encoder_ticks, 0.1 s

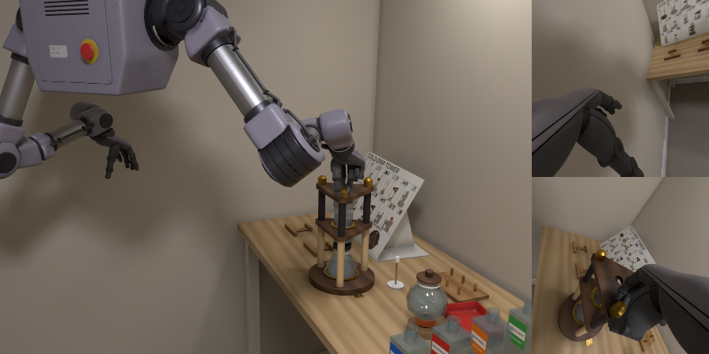R joints -20 43 119 27 -57 22, 403 -413 300, -1 0 -100, 100 2 -1, 28, tips 16 26 124, 22 68 125, 5 68 125, -12 41 59, -27 39 54. L joints -27 14 133 7 -68 10, 333 306 291, 0 -1 -100, -100 0 0, 96, tips 15 12 123, 26 -105 124, 5 -106 125, -16 -106 122, -40 -102 103. Torso joints 779. Base. Camera -827 -835 706, 85 45 -27, 47 -88 -1
1819,2537,3405,2356,1395,2298,28,16,26,124,22,68,125,5,68,125,-12,41,59,-27,39,54,1743,2209,3558,2129,1274,2163,96,15,12,123,26,-105,124,5,-106,125,-16,-106,122,-40,-102,103,779,0,0,2048

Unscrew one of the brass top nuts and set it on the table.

1886,2350,3400,2074,1217,2518,29,16,25,124,22,69,125,5,69,125,-12,40,65,-27,38,59,1743,2210,3558,2130,1274,2164,96,15,12,123,26,-105,124,5,-106,125,-16,-106,122,-40,-102,103,779,0,0,2048
